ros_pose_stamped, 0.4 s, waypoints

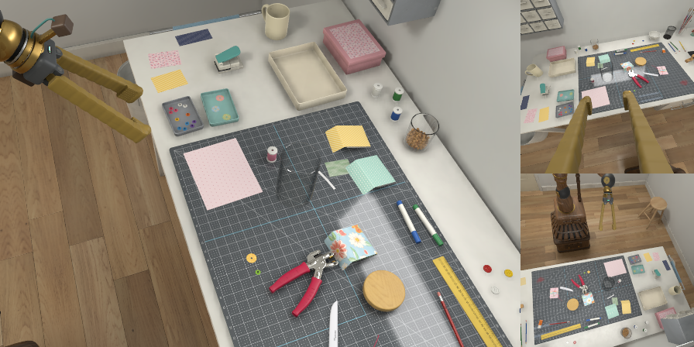R 719 295 420, 63 -7 -77, -8 -100 3, 83. Camera 685 -383 1167, 24 52 -82, 94 -34 5
pose: {position: {x: 0.7190, y: 0.2952, z: 0.4196}, orientation: {x: 0.941, y: -0.032, z: 0.337, w: 0.025}}
gripper: {position: 0.0825}

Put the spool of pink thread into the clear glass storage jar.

pose: {position: {x: 0.8461, y: 0.3257, z: 0.3545}, orientation: {x: 0.943, y: -0.045, z: 0.328, w: 0.020}}
gripper: {position: 0.0495}
